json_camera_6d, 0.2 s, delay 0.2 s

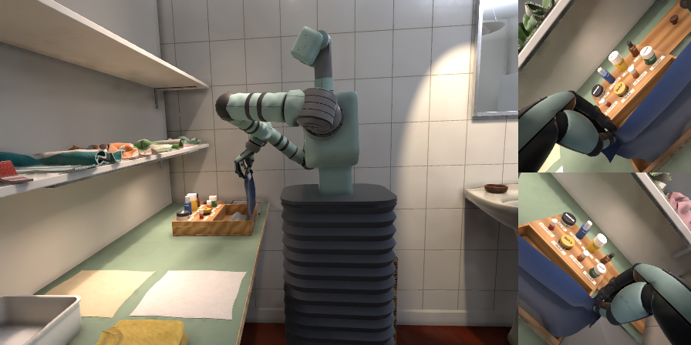R -49 -18 1539, 14 98 12, -99 13 10, 0, tips 14 38 103, 18 47 105, 4 44 104. L -61 14 1354, 14 98 12, 99 -13 -11, 0, tips 12 -35 103, 18 -45 105, 3 -44 104. Base. Camera 438, -4 -99 -14
{"right": {"position": [-0.049, -0.018, 1.539], "rotation": [-0.086, 0.136, -0.987, -0.986, 0.127, 0.103], "gripper": 0.000, "thumb": [0.014, 0.038, 0.103], "index": [0.018, 0.047, 0.105], "middle": [0.004, 0.044, 0.104]}, "left": {"position": [-0.061, 0.014, 1.354], "rotation": [0.091, -0.137, 0.986, 0.986, -0.126, -0.109], "gripper": 0.000, "thumb": [0.012, -0.035, 0.103], "index": [0.018, -0.045, 0.105], "middle": [0.003, -0.044, 0.104]}, "base": [0.000, 0.000, 0.000]}

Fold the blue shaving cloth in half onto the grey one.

{"right": {"position": [-0.050, -0.007, 1.540], "rotation": [-0.086, 0.136, -0.987, -0.986, 0.127, 0.103], "gripper": 0.000, "thumb": [0.017, 0.064, 0.087], "index": [0.016, 0.026, 0.095], "middle": [0.004, 0.036, 0.099]}, "left": {"position": [-0.062, 0.025, 1.354], "rotation": [0.091, -0.137, 0.986, 0.986, -0.126, -0.109], "gripper": 0.000, "thumb": [0.017, -0.062, 0.088], "index": [0.016, -0.024, 0.094], "middle": [0.004, -0.035, 0.099]}, "base": [0.000, 0.000, 0.000]}
